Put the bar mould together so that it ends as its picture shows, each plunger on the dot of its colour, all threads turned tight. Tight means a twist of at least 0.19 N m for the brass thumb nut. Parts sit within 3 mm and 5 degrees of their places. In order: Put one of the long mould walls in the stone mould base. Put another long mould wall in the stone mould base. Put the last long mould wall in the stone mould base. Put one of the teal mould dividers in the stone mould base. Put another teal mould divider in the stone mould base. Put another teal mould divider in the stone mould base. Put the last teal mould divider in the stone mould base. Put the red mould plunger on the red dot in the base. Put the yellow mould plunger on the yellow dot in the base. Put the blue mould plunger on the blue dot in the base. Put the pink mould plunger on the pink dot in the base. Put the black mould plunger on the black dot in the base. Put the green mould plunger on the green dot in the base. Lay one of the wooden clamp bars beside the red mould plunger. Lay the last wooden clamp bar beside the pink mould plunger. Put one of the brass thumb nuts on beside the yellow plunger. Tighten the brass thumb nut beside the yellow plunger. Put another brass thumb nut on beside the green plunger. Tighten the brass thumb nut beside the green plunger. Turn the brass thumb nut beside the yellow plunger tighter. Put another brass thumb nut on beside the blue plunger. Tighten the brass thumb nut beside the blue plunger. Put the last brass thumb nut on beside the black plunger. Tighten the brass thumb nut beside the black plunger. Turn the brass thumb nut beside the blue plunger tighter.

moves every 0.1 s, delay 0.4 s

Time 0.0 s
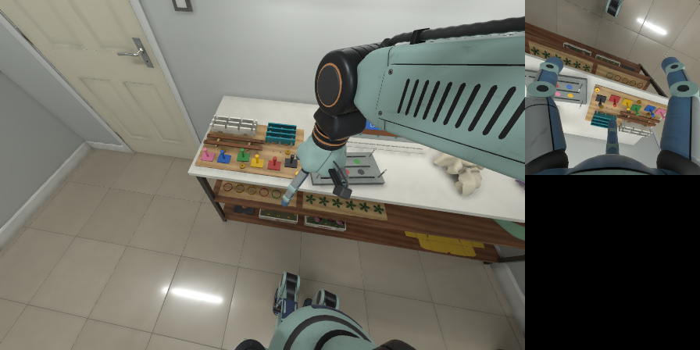C557 R529593303500600499406500533142t500418647i571541647m429541647e556505225 E519558

hold
B501501500
B503504502
B506509503
B509514505
B512518506
B514521508
B517525509
B519528510
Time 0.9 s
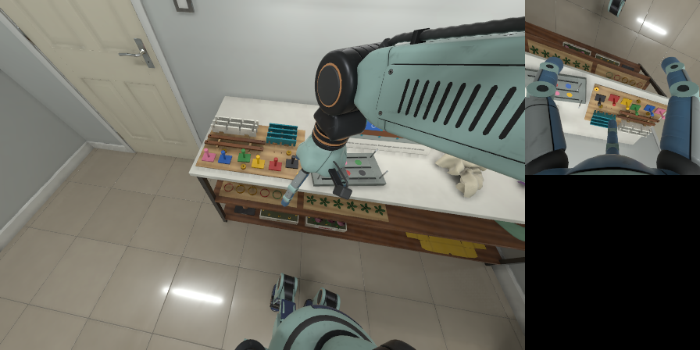C557 R529593303500600499406500533142t500418647i571541647m429541647e555505226 E519558

B521532511
B522534512
B524536512
B525537513
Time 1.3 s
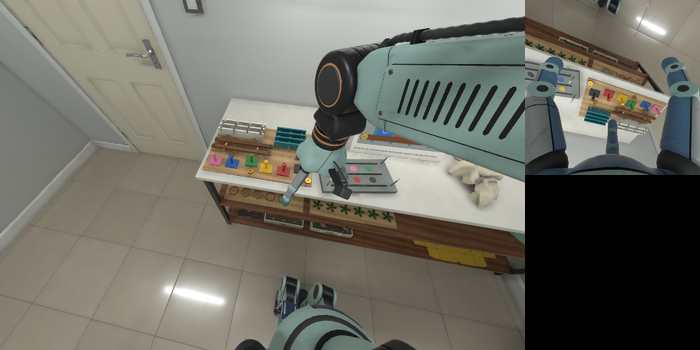C557 R529593303500600499406500533142t500418647i571541647m429541647e555505227 E519558

B525537513
B525538514
B525539514
B525538513
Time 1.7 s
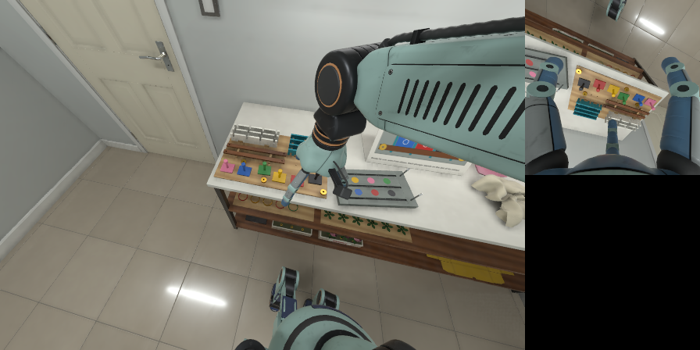C557 R529593303500600499406500533142t500418647i571541647m429541647e555505227 E519558

B525537513
B523534512
B521532511
B519529510
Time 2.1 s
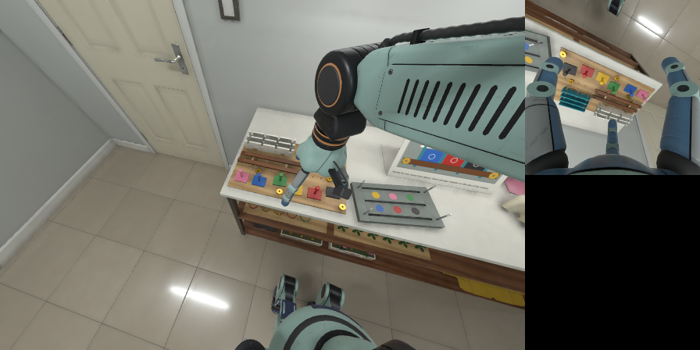C557 R529593303500600499406500533142t500418647i571541647m429541647e555505227 E519558

B518527510
B516523508
B513519507
B510515505
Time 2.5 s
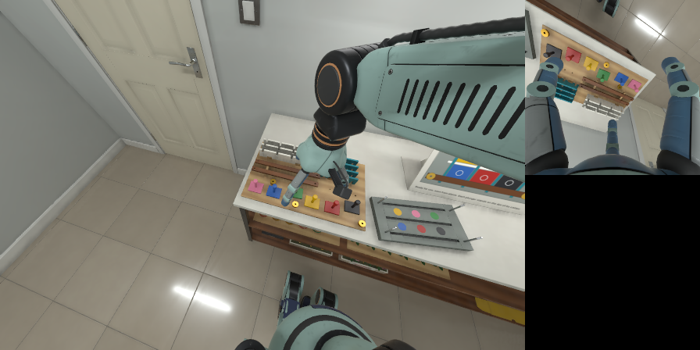C557 R529593303500600499406500533142t500418647i571541647m429541647e555505227 E519558

B507511504
B504507502
hold
hold
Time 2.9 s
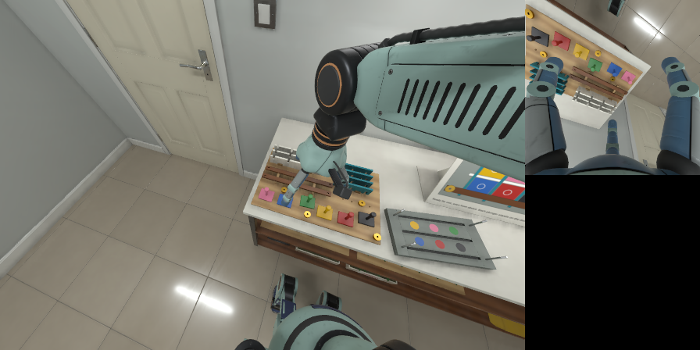C558 R529594303500600499406500533142t500418647i571541647m429541647e556505225 E519558

R501501501500502500500t500501500i499500500m501500500
R503509512500509500500t500512500i490494500m510494500
R506519525500518500500
R509529539500529500500t500510499i491495499m509495499
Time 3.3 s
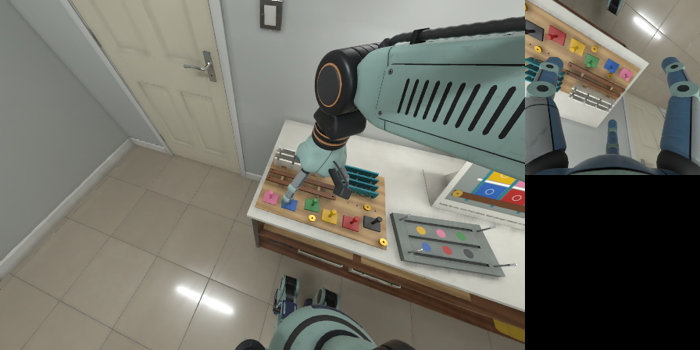C557 R529593303500600499406500533142t500418647i571541647m429541647e556505225 E519558

R512536548500537500500t500507499i491495499m509495499
R513540553501541500500t500506500i490495500m510495500
R513542554501542500500t500505500i490494500m510494500
R513541554502542500500t500506500i489494500m511494500
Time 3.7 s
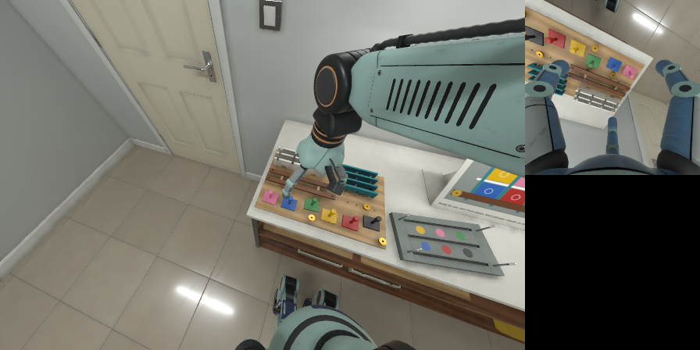C557 R531599310500600499413501550125t500429647i561535647m439535647e554507236 E519558

R513541554502542499500t500507500i490494500m510494500
R513540553502541499500t500508500i490494500m510494500
R513541552501540500500t500509500i490494500m510494500
R510539543502533500500t500509500i490494500m510494500
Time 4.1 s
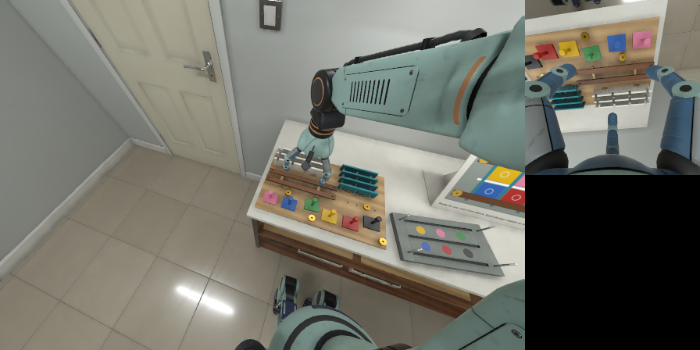C557 R536616333499600498457501590102t500437647i550529647m450529647e550517260 E519558

R508537532502525500500t500509500i490494500m510494500
R504529517502513500500t500512500i490494500m510494500
R501521506501505500500t500512500i489494500m511494500
R500509500t500512500i489494500m511494500
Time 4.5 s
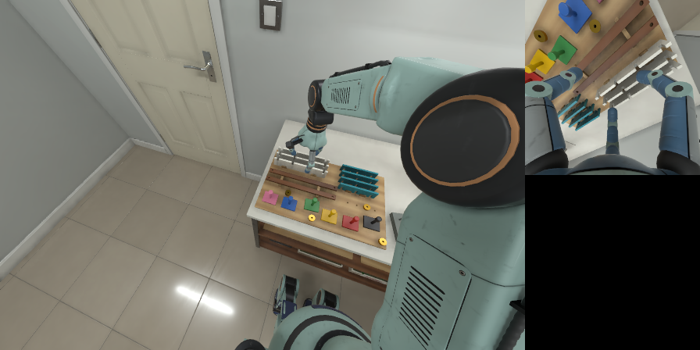C557 R541633355500600498515502599076t500448646i537522647m463522647e550533281 E519558

R500503500t500512500i490494500m510494500
R500500500t500512500i495497500m505497500
Rt500512500i496498500m504498500
Rt500502499i496498498m504497498
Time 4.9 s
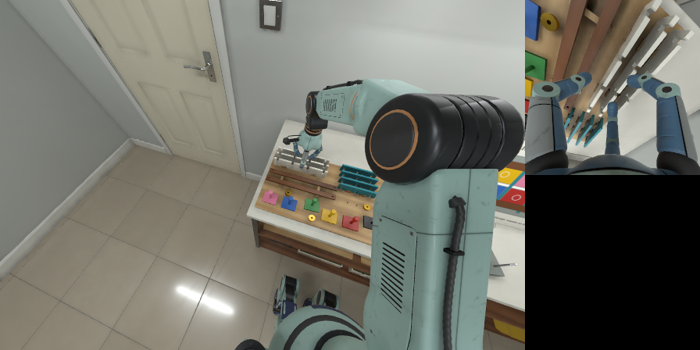C557 R542644361500600499532501595048t500462647i525514647m475515647e550539286 E519558

Rt500507497i487492494m513492494
Rt500503500i497498499m503498499
Rt500509497i492495496m508496496
R500501500t500500502i506504503m494504503
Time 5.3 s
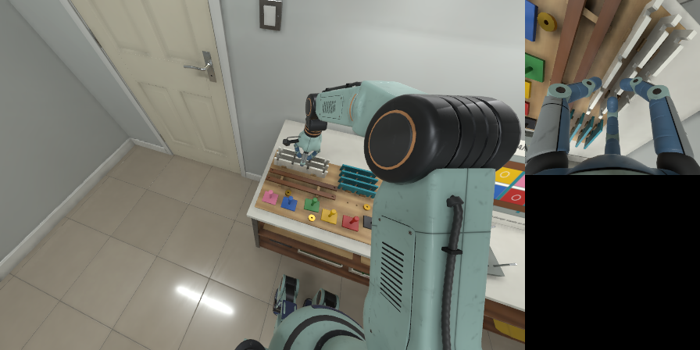C557 R542644361500600500532500595027t500477647i517510647m483510647e550539286 E519558

R498507501t500501500i501500500m499500500
R497514501t500498502i507504503m493504503
R497517501
R497517501501499500500
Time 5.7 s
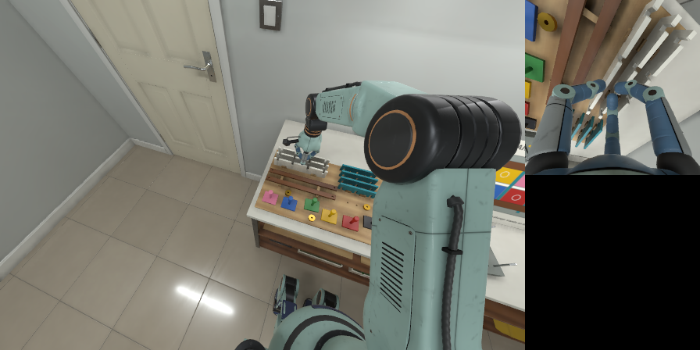C557 R542644361500600500532500595010t500483644i509505643m491505643e550539286 E519558

R498515500
R499512500500500500500
R500507500
hold
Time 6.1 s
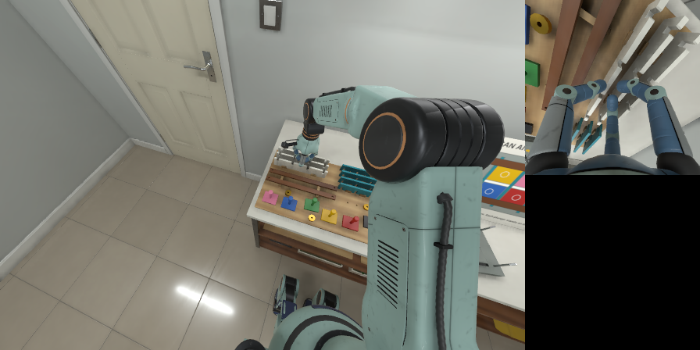C557 R541650362500600500532500595021t500481646i515509646m485509646e549542289 E519558

hold
hold
Rt500505500i496498500m503498500
hold
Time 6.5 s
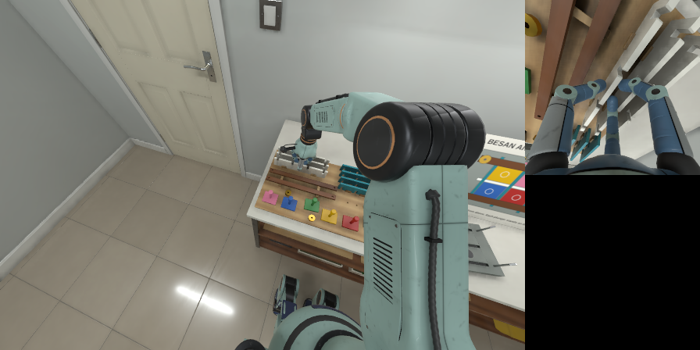C557 R541655362500600500531500595022t500481647i516509646m484509646e549544290 E519558

Rt500505500m504498500
Rt500505500i496498500m504498500
Rt500500499m504498500
Rt500499500i496497500m499500500
Ri495496500m499500500
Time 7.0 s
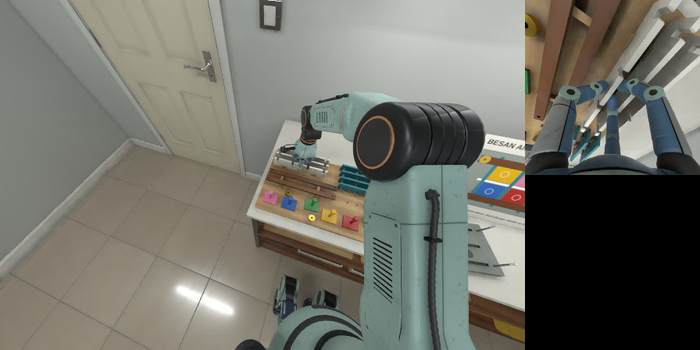C557 R541655362500600500531500595015t500485647i513508646m486508646e549544290 E519558

Ri495496500
Ri495496499
Rt500505498i494496497m505497498
Rt500514493i484490489m516491491
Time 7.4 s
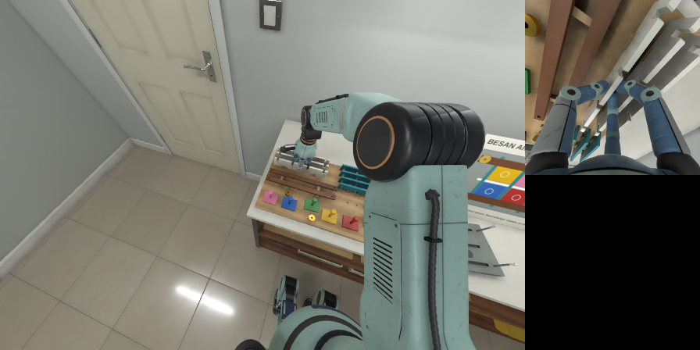C557 R541655362500600500531500595012t500484647i510506647m487507647e549544290 E519558

Rt500522487i475485479m524486482
R500492500t500524486i475483477m523486482
R500477500
R503460498i476483479m522486483
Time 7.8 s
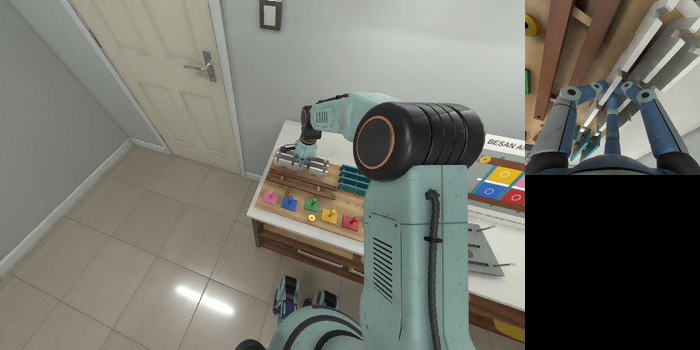C557 R541655362500600500531500595005t500486647i505505646m492506645e549544290 E519558

R508446494
R520449484500499500500
R536467471500498500500
R548484463500498501500
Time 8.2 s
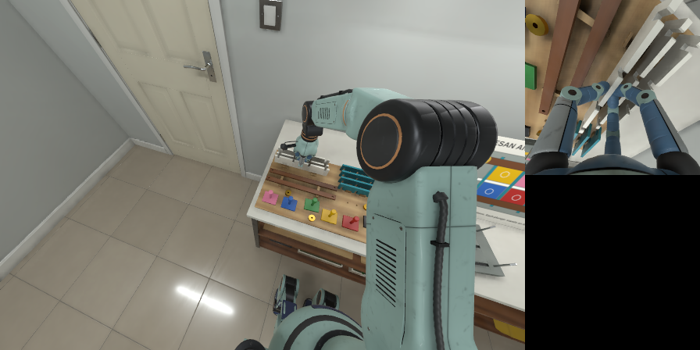C557 R541646361500600500531500595003t500487646i504505645m493505644e550540286 E519558

R552495460499498501500
R553499459499498500500
R553500458499498500500
R554500457499498500500
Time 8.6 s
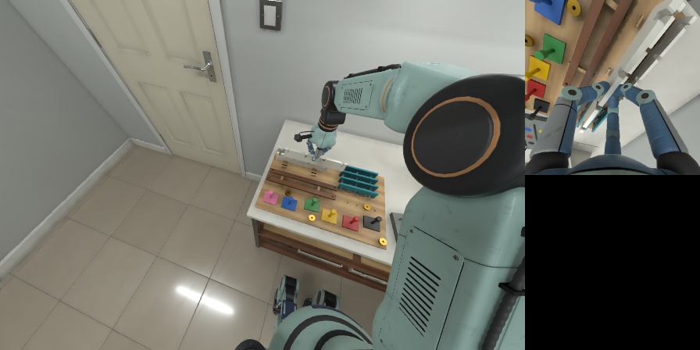C557 R555630351499600501529499596002t500487646i504505645m494505644e556526274 E519558

R554500457499497500500
R553500459
R552500459499498499500
R553500458499498499500i477482479m522486482
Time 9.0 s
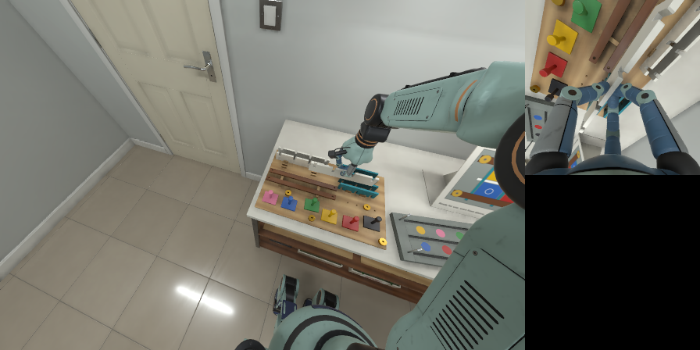C557 R579630333498600501526500596002t500487646i504505645m494505644e564519262 E519558

R553500458499498500500
R553501458499498500500
R554501458499497500500
R553500459
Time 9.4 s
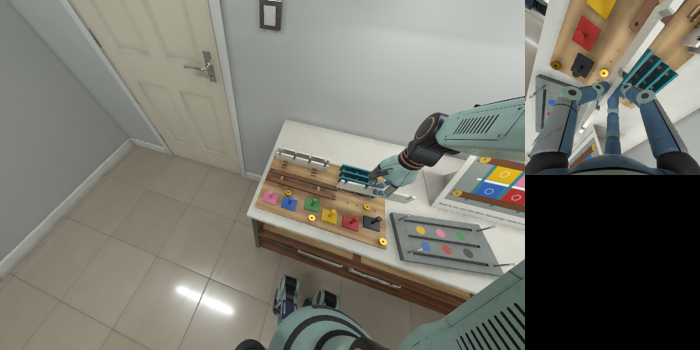C557 R601630315498600501523500597002t500487646i504505645m494505644e570515254 E519558

R554500458499498500500
R554500458499497500500
R554500458
R552504460500498499500
